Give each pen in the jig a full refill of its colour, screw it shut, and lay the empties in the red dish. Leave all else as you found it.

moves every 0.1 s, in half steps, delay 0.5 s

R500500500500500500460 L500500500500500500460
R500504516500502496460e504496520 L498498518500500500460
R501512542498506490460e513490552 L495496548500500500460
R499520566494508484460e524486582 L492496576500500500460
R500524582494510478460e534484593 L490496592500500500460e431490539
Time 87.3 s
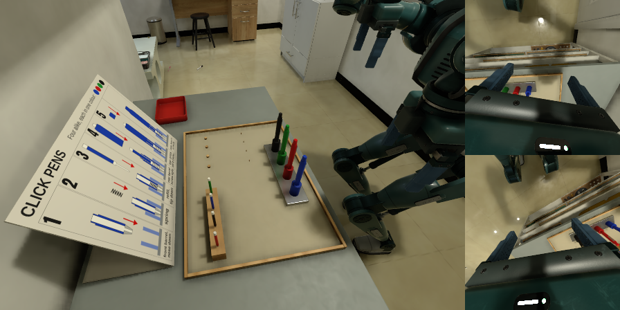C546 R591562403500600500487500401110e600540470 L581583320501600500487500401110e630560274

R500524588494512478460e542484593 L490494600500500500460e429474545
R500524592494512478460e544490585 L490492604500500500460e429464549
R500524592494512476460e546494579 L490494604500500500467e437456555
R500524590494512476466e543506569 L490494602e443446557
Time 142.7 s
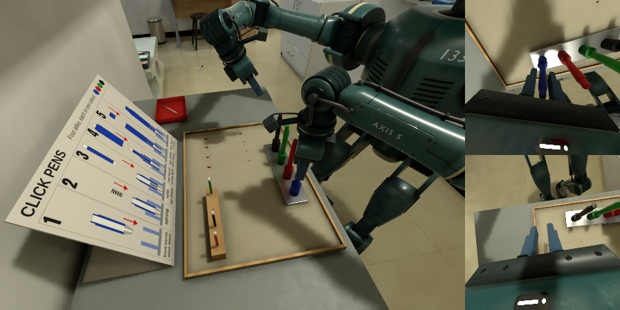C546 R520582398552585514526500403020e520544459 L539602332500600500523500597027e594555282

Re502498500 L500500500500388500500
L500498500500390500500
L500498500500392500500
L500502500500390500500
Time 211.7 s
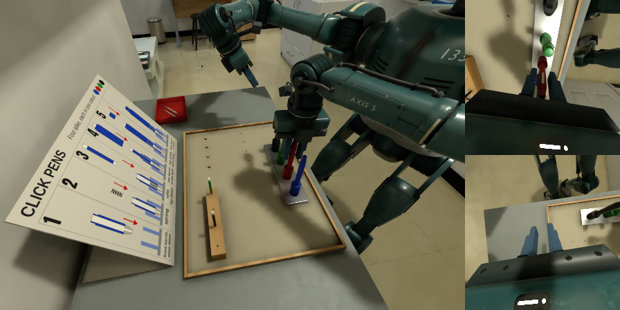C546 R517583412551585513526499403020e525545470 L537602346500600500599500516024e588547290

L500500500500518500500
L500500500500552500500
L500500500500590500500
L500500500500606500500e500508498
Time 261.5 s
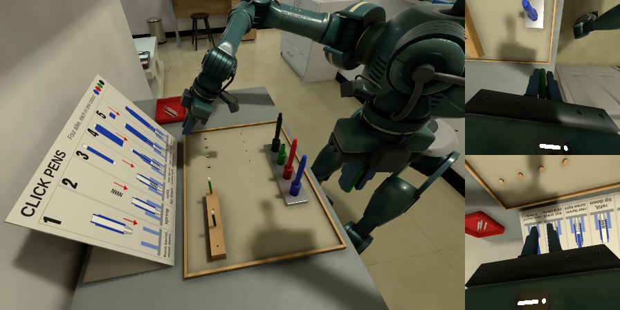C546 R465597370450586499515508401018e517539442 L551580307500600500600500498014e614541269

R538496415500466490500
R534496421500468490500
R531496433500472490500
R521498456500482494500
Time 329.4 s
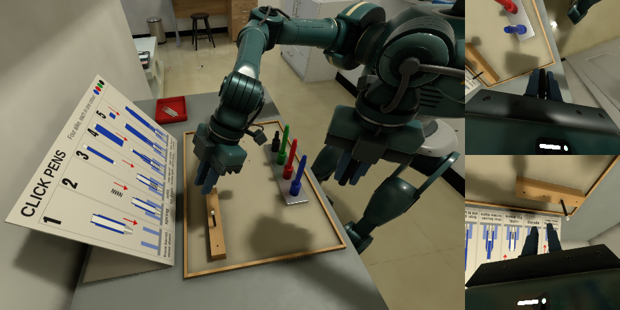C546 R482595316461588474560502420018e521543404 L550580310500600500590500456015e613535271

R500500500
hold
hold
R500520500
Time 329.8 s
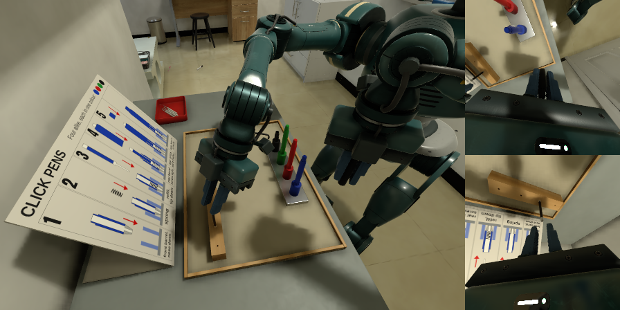C546 R487594307467589469569500427018e525545395 L550580310500600500590500456015e613535271

R500540500
R500546500
R500538500
R500522500
hold
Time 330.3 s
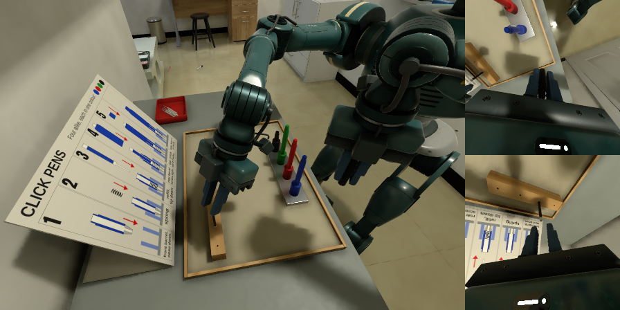C546 R487594306467589469569500427018e525545395 L550580310500600500590500456015e613535271

R500500500
hold
R500500500500500500482
hold
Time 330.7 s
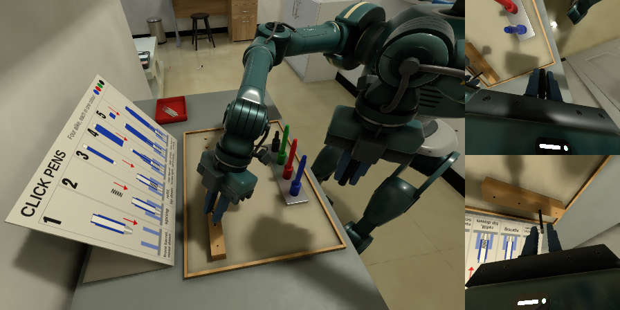C546 R487603306467589469569500427018e524550395 L550580310500600500590500456015e613535271

hold
hold
hold
hold
R500494500
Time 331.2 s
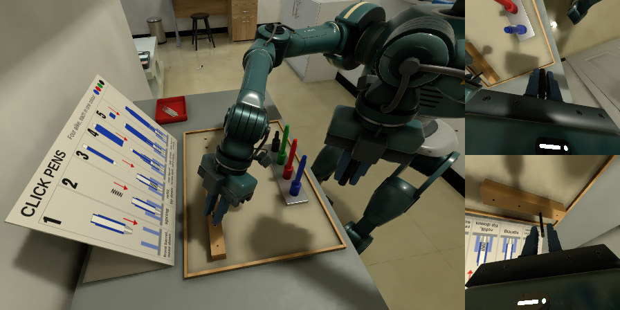C546 R487604306467589469569500427014e524550395 L550580310500600500590500456015e613535271

R500470500
R500440502
R506420514500502500500
R517418528500506500500e497444530
R533442551500514500500
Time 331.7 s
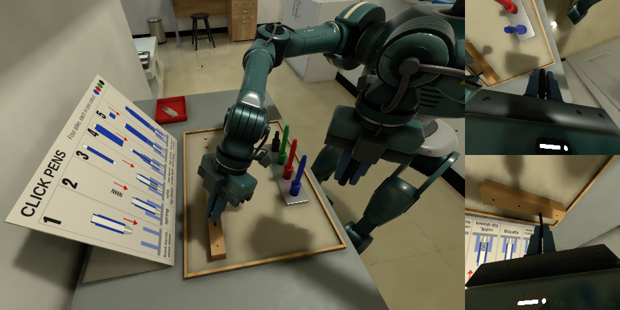C546 R487604306467589469569500427005e524550395 L550580310500600500590500456015e613535271

R550472573500520500500
R556488587500522498500
R558492589500522498500
R558496589502522498500
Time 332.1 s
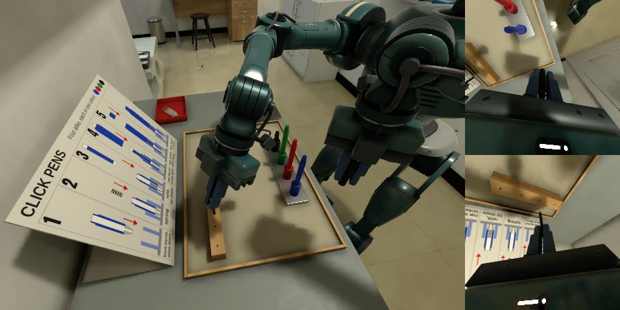C546 R488590308467589469568500427005e524544397 L550580310500600500590500456015e613535271

R558496589502522498500
R558496589502522498500
R558496589502524498500
R558494587502524498500
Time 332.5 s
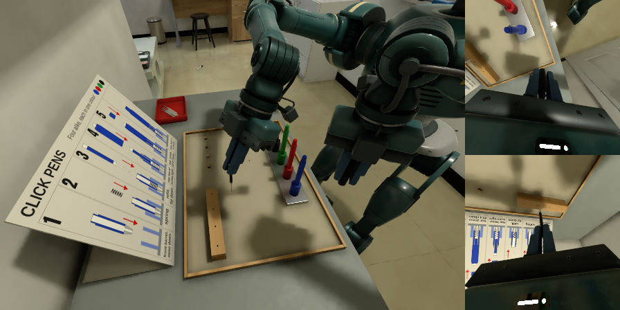C546 R498583324462589474557500418005e521534411 L550580310500600500590500456015e613535271

R558494587500522498500e511478552
R558494587500522498500
R556494585502522498500
R548496573502520498500
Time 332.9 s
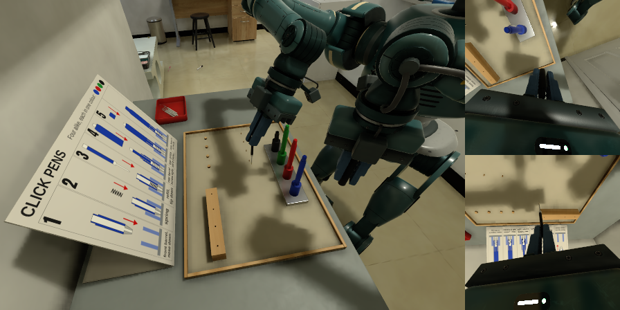C546 R512582346458589481540500409005e520528429 L550580310500600500590500456015e613535271

R539498557502516500500
R523498534502510500500
R510498516
R504500506500502498500
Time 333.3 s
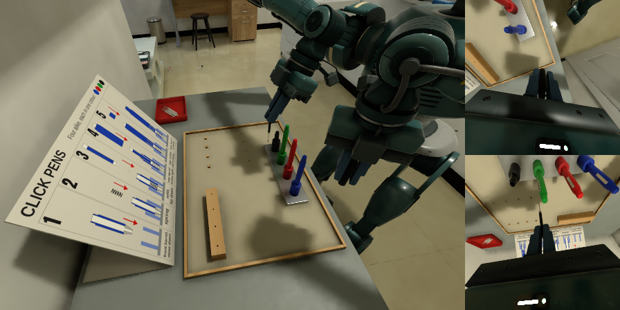C546 R525580365456589488525500403005e522524441 L550580310500600500590500456015e613535271

hold
hold
hold
hold
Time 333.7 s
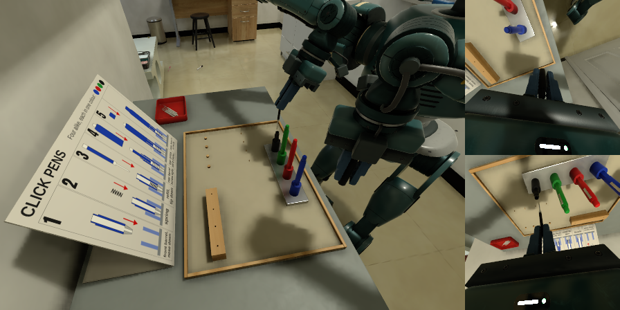C546 R530580373455589492517500402005e523523445 L550580310500600500590500456015e613535271

R502528500
R502556502
R500562502e488520492
R500548502
R502528500
hold
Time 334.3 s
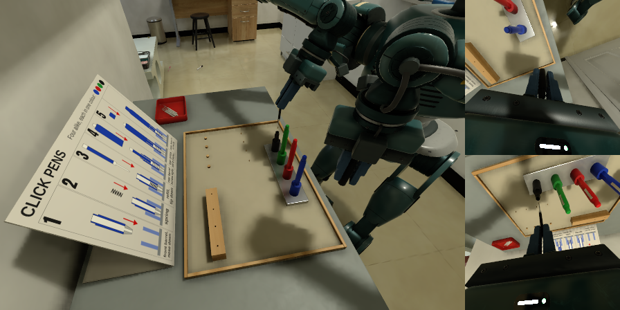C546 R530580373456589492517500401005e523523445 L550580310500600500590500456015e613535271

hold
hold
R500514500
R500528500
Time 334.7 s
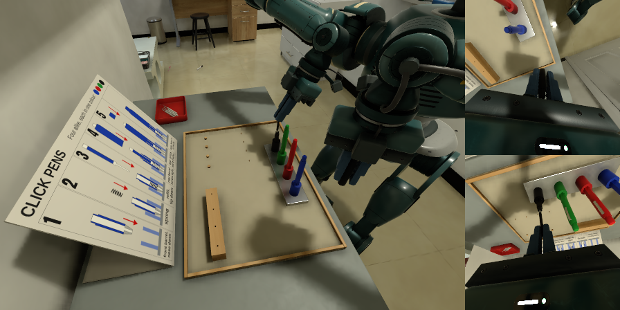C546 R530591374455589492517500401005e521527443 L550580310500600500590500456015e613535271

R500534500
R500528500
R502518500
hold
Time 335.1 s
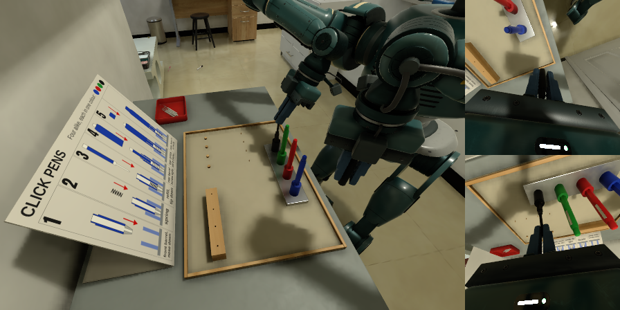C546 R530593374455589492517500401005e521528442 L550580310500600500590500456015e613535271

hold
hold
R500500500500500498515
hold
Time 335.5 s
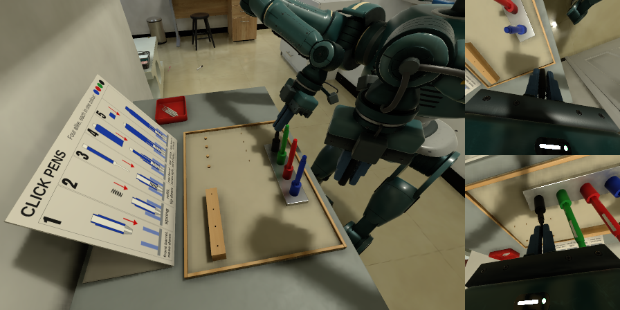C546 R530599374456589492517500401005e519531441 L550580310500600500590500456015e613535271

R498500500500500500500
hold
R500494500
R500470500
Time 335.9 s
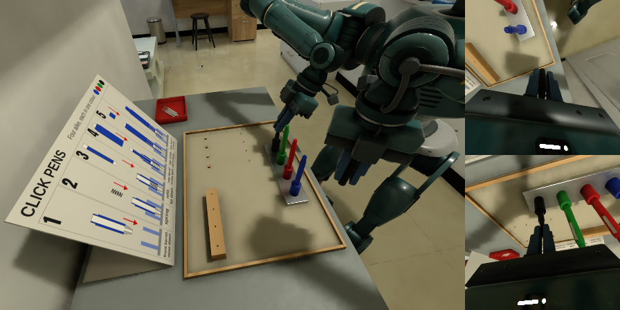C546 R531600374456589492517500401005e519531440 L550580310500600500590500456015e613535271

R500442500
R498418502
R496412508500500494500e523464534
R491442530504498482500
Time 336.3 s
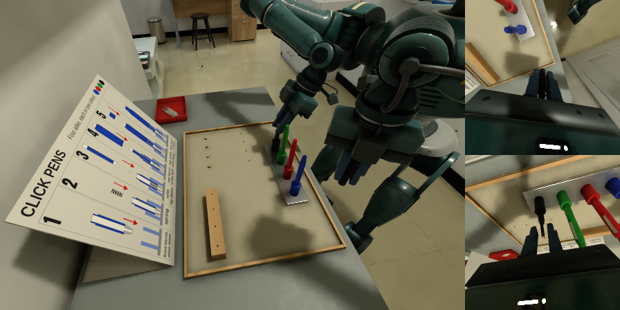C546 R531600374456589492517500401020e519532441 L550580310500600500590500456015e613535271

R485480550507498472500 L498500506500498500500
R481500560507498468500 L491500528500490500500
R479506562507498466500 L485500554500480500500e471486525
R481506562507498466500 L480500576500472500500e457480539
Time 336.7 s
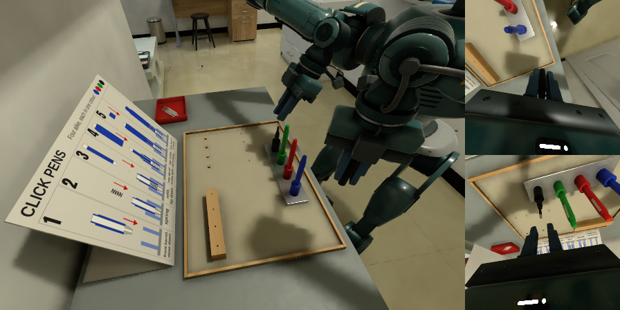C546 R530583374457590492517500401020e523525446 L550580310500600500590500456015e613535271

R481506562507498466500 L476502589502468500500e449482547
R481506562507496466500 L474502595502466502500
R483506562509496466500 L474500593500466502500
R483504562509498468500 L474500595500466500500
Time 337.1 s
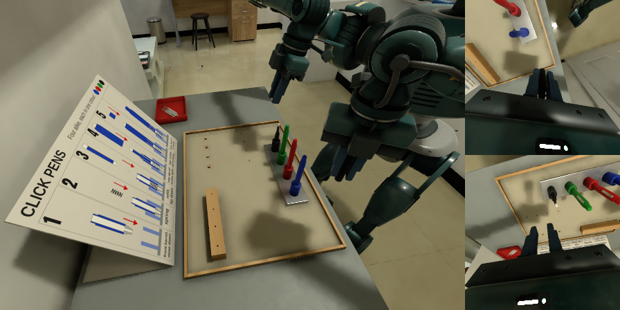C546 R527581387480598496519500402020e525532462 L549580316500600500593500464015e609534274

R481502562507498468500 L474502595502466500500
R481502562507498466500 L474502595502466502500
R481502562509498466500 L474502593500468502500e462486577
R481502562509498468500 L476504595500466500500e464488583
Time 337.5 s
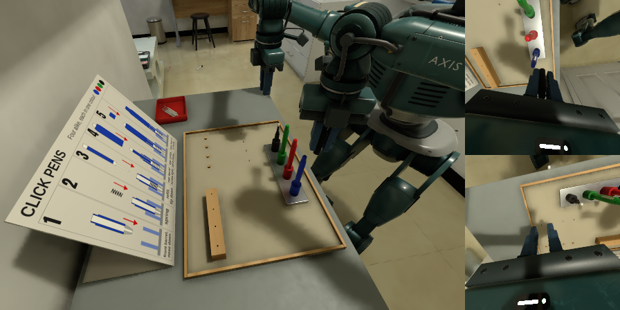C546 R523582399503600501522500402020e527537471 L544580334500600500599500485015e601531282

R481502560507496468500e504504506 L476508591500468500500e468496581
R485500550507496474500e506486504 L480528572502474502500
R489500538506498480500e506468498 L485546548502482502500
R494500520504500490500e504474496 L495542524500490500500
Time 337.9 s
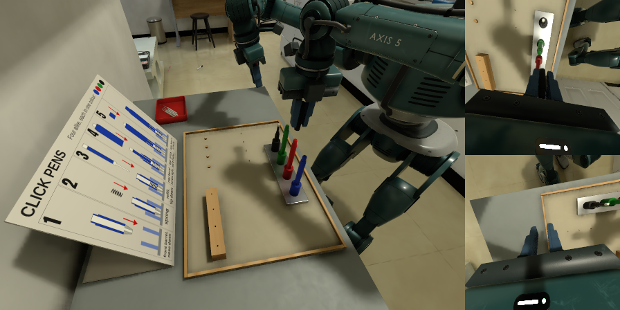C546 R519583412528596507524500403020e529543477 L538581354500600500599500511015e590529297

L498526508
L500512500
L500506498
hold
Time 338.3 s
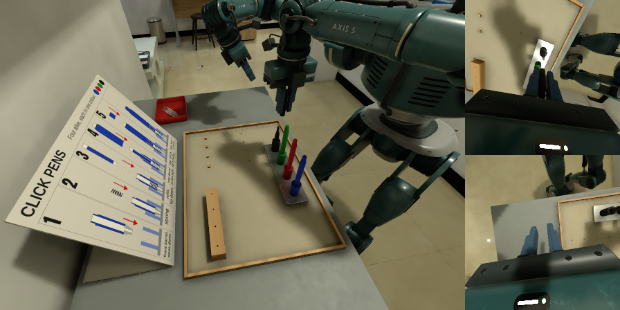C546 R516583424548587513526499403020e531544479 L533585372500600500595500532015e582528314

hold
hold
L500522498
L500542498
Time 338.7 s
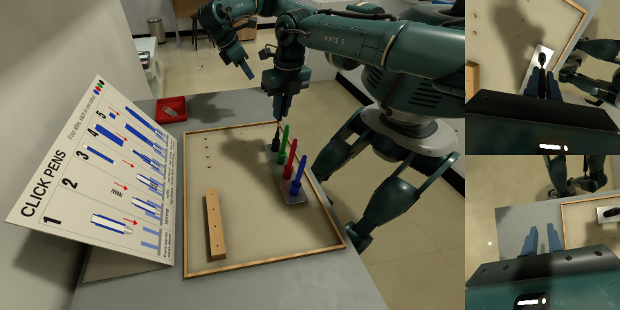C546 R515583426551585513526500403020e531540479 L532590374500600500594500535015e580531316

R498500500 L500542500
L500526500
L500514500
hold
L500502500
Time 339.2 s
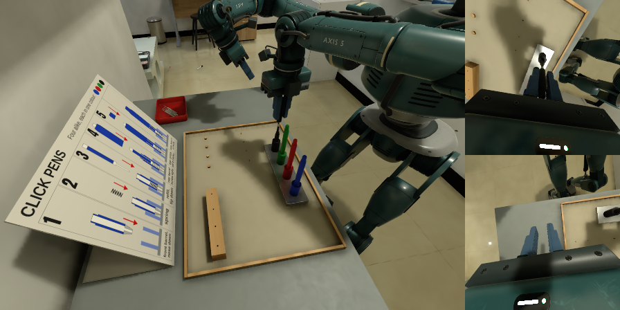C546 R515583426551585513526500403020e531540479 L532592373500600500594500535015e580532316

hold
hold
hold
hold
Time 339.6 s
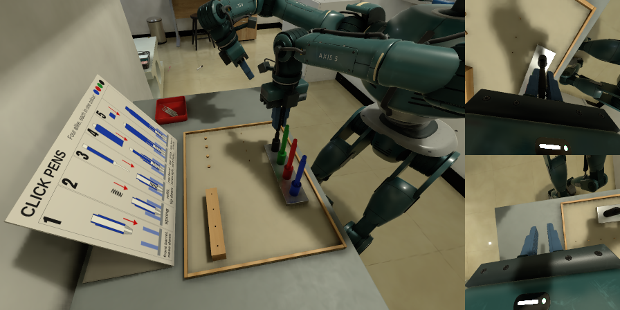C546 R515583426551585513526500403020e531540479 L532599373500600500594500535015e579535315

L500504500
L500508500
L500510500
L500510500
L500508500
L500506500
hold
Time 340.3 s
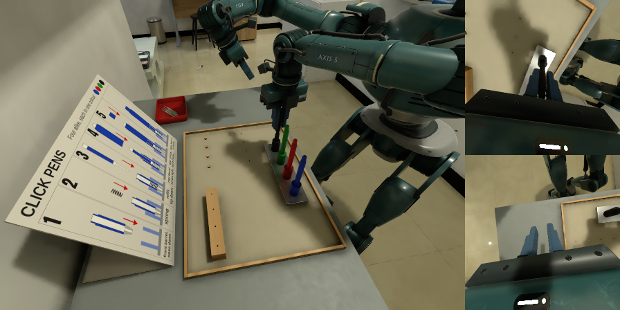C546 R515583426551585513526500403020e531540479 L532599373500600500594500535015e579535315

hold
L500508498500544500500
L500508498500588500500e498512494
L500506500500606500500e498514494
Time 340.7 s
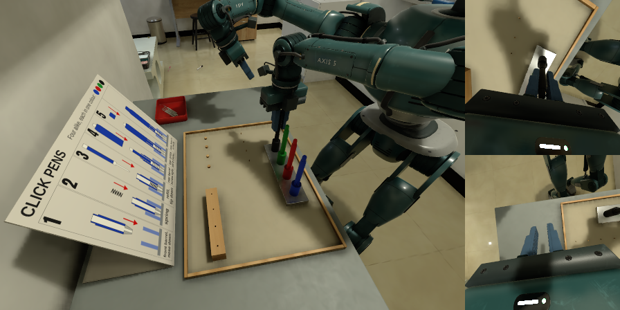C546 R515583426551585513526500403020e531540479 L532601373500600500594500535015e579536315

R500500500 L500506500500600500500
L500500500500562500500
hold
hold
hold
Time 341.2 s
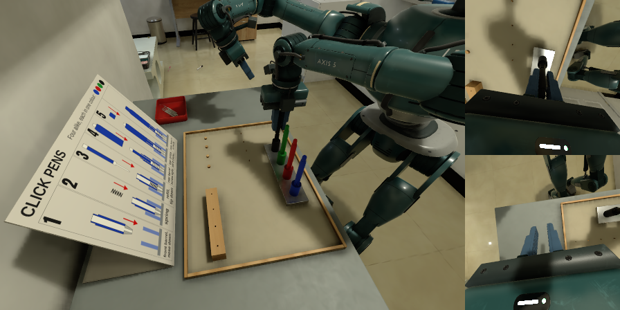C546 R515583426551585513526500403020e531540479 L532601373500600500600500503015e579537314

L500500500500542500500
L500500500500586500500e500508496
L500500500500602500500
L500500500500602500500
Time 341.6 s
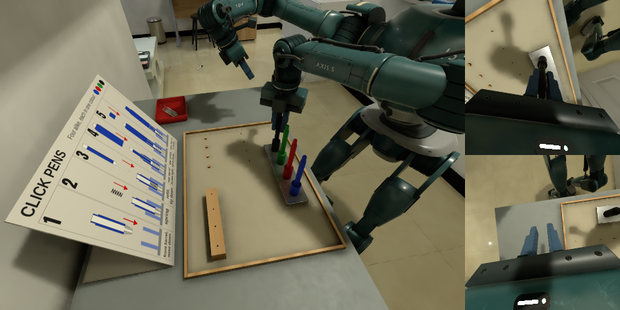C546 R515583426551585513526500403020e531540479 L533601373500600500590500457015e578540314

L500500500500602500500e498512498
L500500500500602500500
L500500500500602500500
L500500500498600498500e498504504
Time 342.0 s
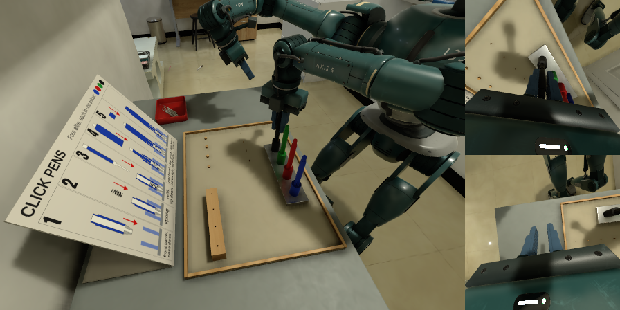C546 R515583426551585513526500403020e531540479 L533601373500600500572500431015e578541314

L500500500498600498500
L500500500500602500500
L500500498500604500500
L500500498498602500500e498506502
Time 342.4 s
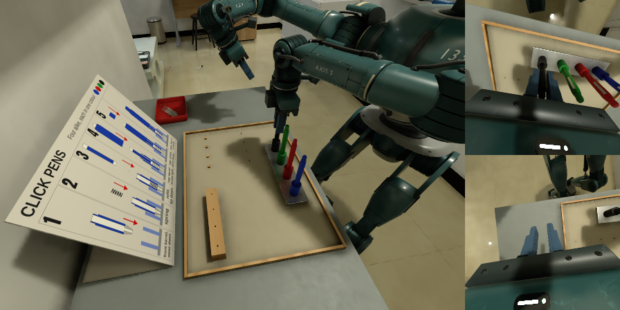C546 R515583426551585513526500403020e531540479 L533601373500600500503500400015e578544313

L500500498498600500500
L500500498498602500500
L500500498498602500500e500502500
L500500498498602500500
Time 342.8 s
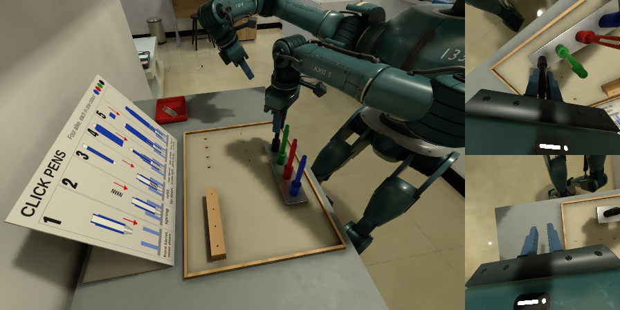C546 R515583426551585513526500403020e531540479 L532601373500600500433500426015e577546313

L500500498498602500500
L500500498498602500500
L500500498498602500500e500502500
L498500498498602500500
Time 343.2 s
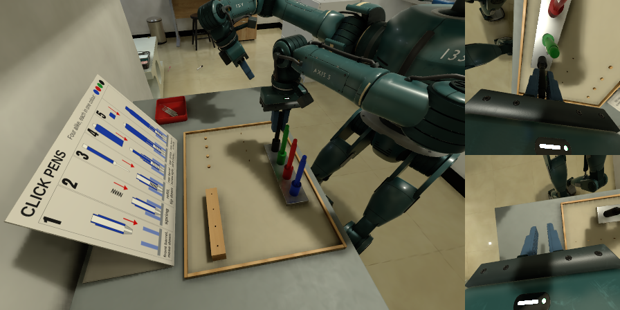C546 R515583426551585513526500403020e531540479 L532601373500600500400500493015e577548313

L498500498498602500500
L500500498498602500500e498500504
L500500498498600502500
L500500498498602502500
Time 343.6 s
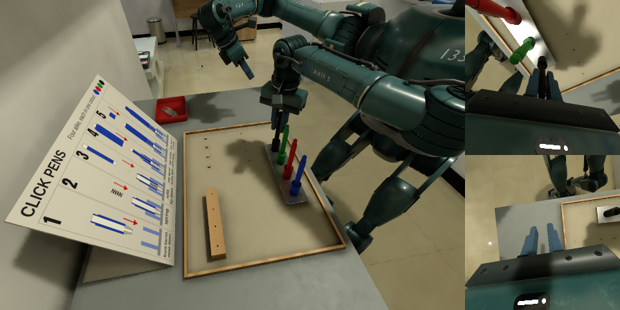C546 R515583426551585513526500403020e531540479 L532602373500600501424500565015e577550313

L498500498498602500500
L498500500498596500500e500496502
L500500500500560500500
hold
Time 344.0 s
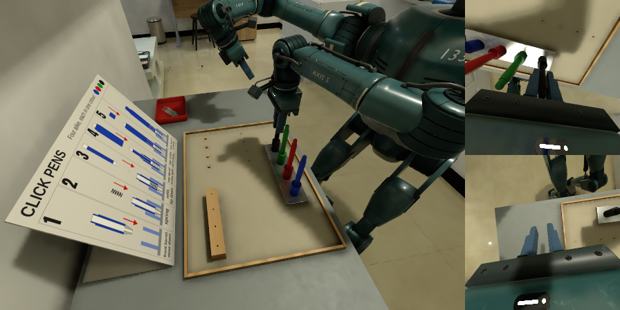C546 R515583426551585513526500403020e531540479 L532602373501600500491500600015e577550313

hold
hold
L498500498500454502514
L498500498500408502509
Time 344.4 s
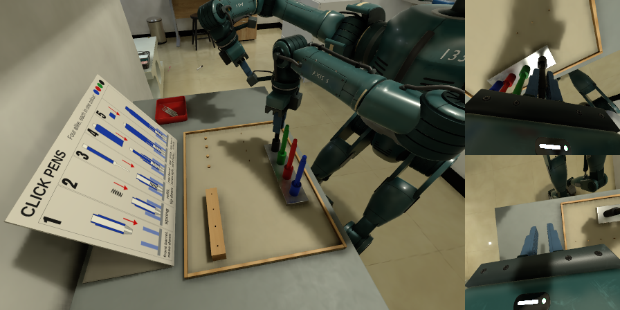C546 R515583426551585513526500403020e531540479 L533602373500600500561500579015e577551313

L500500500500392500500
L502500502500392500500e500494502
L500500502500390500500
L500500500500390500500e500492502
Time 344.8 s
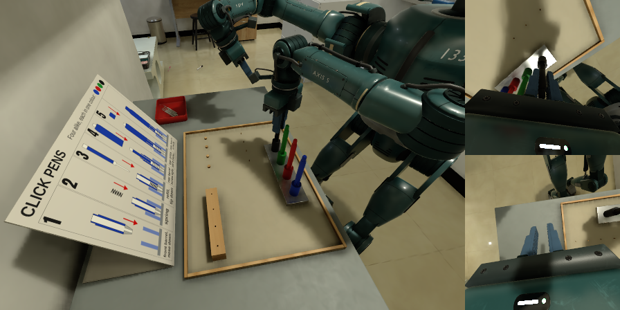C546 R515583426551585513526500403020e531540479 L533602373500600500568499573015e577551313

L500502500500390500500
L500500500500390500500e502490500
L500500500500390500500
L500500500500392500500
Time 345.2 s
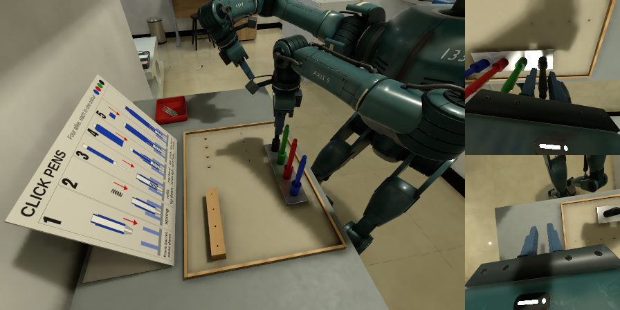C546 R515583426551585513526500403020e531540479 L532602373500600500500500600024e577551313

L500500500500390500500e502490500
L500500500500390500500
L500500500500390500500
L500500500500390500500
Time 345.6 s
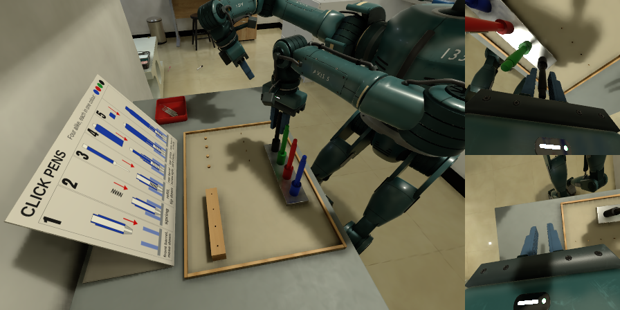C546 R515583426551585513526500403020e531540479 L532602373500600500426500567024e577549313

L500500500500390502500e504490496
L500500500500390502500
L500500498502388500500e502488498
L500500500502390500500
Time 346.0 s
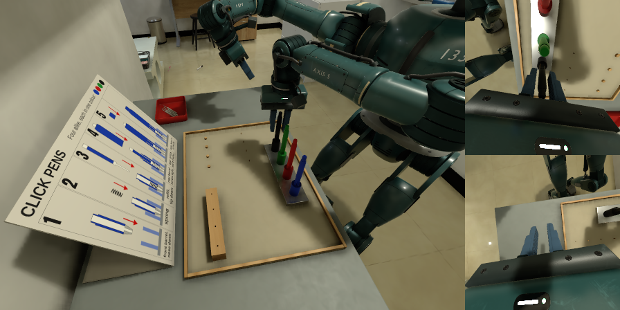C546 R515583426551585513526500403020e531540479 L532602373500600499400500492024e577547313

L500498500500392500500
L500500502500390500500e502488502
L500500500500390500500
L500500500500390500500
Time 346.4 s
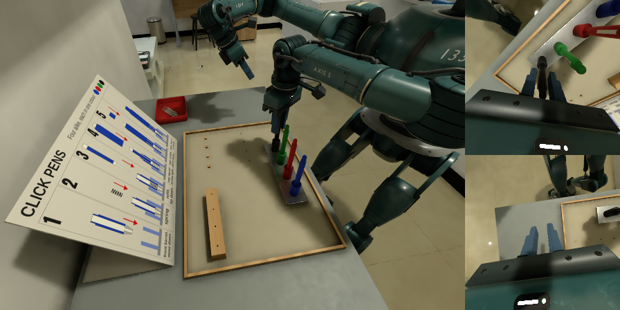C546 R515583426551585513526500403020e531540479 L532602373500600499439499421024e577546313

L500500500500390500500e504486500
L500500500500390502500
L500500500500392502500
L500500500502390500500e504484502
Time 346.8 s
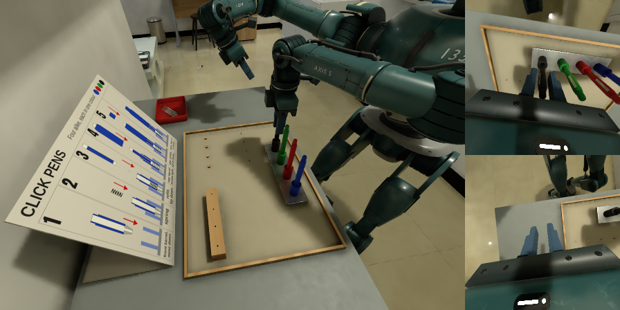C546 R515583426551585513526500403020e531540479 L532602373501600500517500401024e577544314

L500500500502390500500
L500498500500398500500
L500500500500436500500
hold
